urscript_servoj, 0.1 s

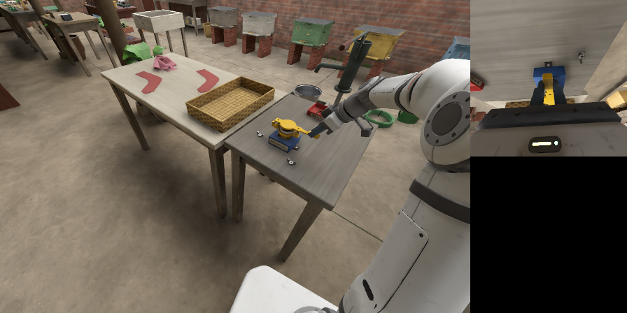R joints -9 22 94 34 57 -86, 611 192 109, 11 49 -86, -98 21 0, 17. Torso joints 303. Base. Camera -6 189 536, 61 34 -72, 49 -87 0
servoj([-0.1562, 0.3826, 1.6420, 0.5903, 0.9973, -1.5031])
rq_move(216)
set_torso([0.303])
set_base([0.000, 0.000, 0.0000])

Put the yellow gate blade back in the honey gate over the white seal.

servoj([-0.1565, 0.3805, 1.6507, 0.5956, 0.9895, -1.5070])
rq_move(255)
